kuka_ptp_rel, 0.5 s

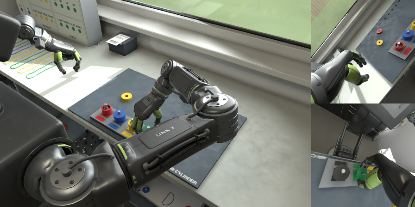R joints 93 25 -104 83 131 -86 -104, 406 -77 60, -1 -1 -100, -91 41 0, 38, tips 14 19 124, 24 71 125, 6 73 125, -10 40 60, -21 40 55. L joints 76 86 -65 125 84 -65 21, 408 320 158, -1 0 -100, -94 34 1, 31, tips 15 -24 124, 24 -70 125, 6 -70 125, -10 -40 66, -21 -39 60. Torso joints 397. Base. Camera -62 -485 709, 59 48 -65, 61 -79 -2

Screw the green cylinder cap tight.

R: PTP_REL {A1 7.20, A2 15.88, A3 -8.95, A4 22.90, A5 -10.34, A6 39.45, A7 53.35}
R: GRIP(23.0)
R: SET_ring({ring_x 0.1, ring_y 1.0, ring_z -2.5})
R: SET_little({little_x -0.7, little_y -0.1, little_z -2.3})
L: PTP_REL {A1 -0.15, A2 0.04, A3 -0.11, A4 -0.07, A5 -0.08, A6 0.23, A7 -0.09}
SET_torso({t1 0.9})
